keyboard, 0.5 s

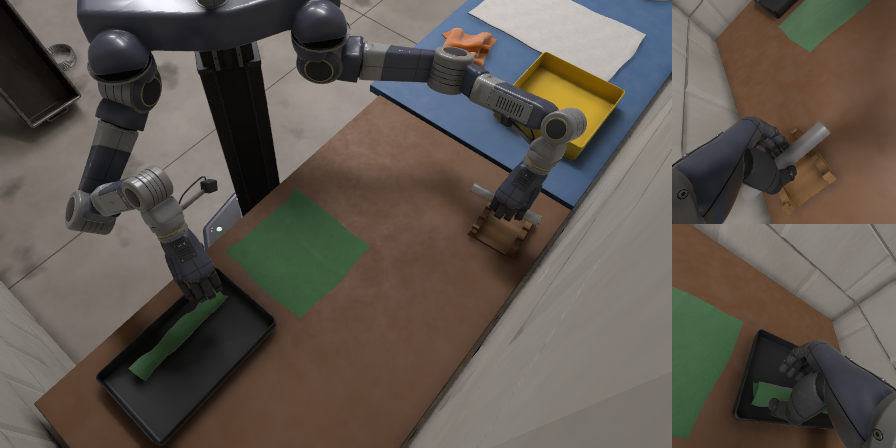R -264 944 425, 0 100 1, 55 0 -83, 42, tips 15 18 124, 21 75 125, 4 75 125, -12 75 121, -28 77 109. L 396 957 624, 15 97 19, 66 -24 71, 18, tips 16 -31 124, 22 -65 125, 4 -63 125, -12 -62 122, -28 -61 109. Base. Camera 1910, 0 86 51, 100 0 0

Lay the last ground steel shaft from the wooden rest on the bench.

L> a101 f1 s46 k2 q10 x15
